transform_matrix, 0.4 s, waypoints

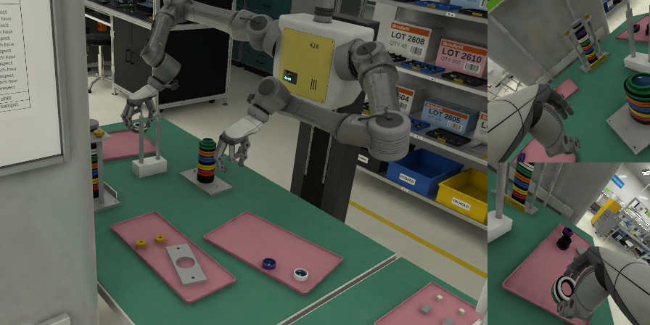R 502 -416 70, 0 0 -100, 96 -29 0, 47, tips 13 18 134, 26 81 135, 7 82 135, -11 45 62. L 552 111 138, -1 0 -100, -99 17 1, 44, tips 14 -20 134, 26 -81 136, 7 -81 136, -11 -43 71. Base. Camera 1483 1000 755, -67 -61 -43, -70 71 9
right matrix: 0.293 0.956 0.004 0.502 0.956 -0.293 0.001 -0.416 0.002 0.003 -1.000 0.070; gripper: 0.047; thumb: 0.013 0.018 0.134; index: 0.026 0.081 0.135; middle: 0.007 0.082 0.135; ring: -0.011 0.045 0.062
left matrix: -0.168 -0.986 -0.006 0.552 -0.986 0.168 -0.002 0.111 0.003 0.006 -1.000 0.138; gripper: 0.044; thumb: 0.014 -0.020 0.134; index: 0.026 -0.081 0.136; middle: 0.007 -0.081 0.136; ring: -0.011 -0.043 0.071
base: 0.000 0.000 0.000

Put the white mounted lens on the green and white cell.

right matrix: 0.221 0.975 -0.003 0.493 0.975 -0.221 -0.002 -0.326 -0.003 -0.002 -1.000 0.110; gripper: 0.032; thumb: 0.014 0.034 0.131; index: 0.025 0.074 0.134; middle: 0.007 0.074 0.133; ring: -0.011 0.046 0.060
left matrix: -0.166 -0.986 -0.005 0.578 -0.986 0.166 0.000 0.207 0.001 0.005 -1.000 0.113; gripper: 0.045; middle: 0.007 -0.080 0.136
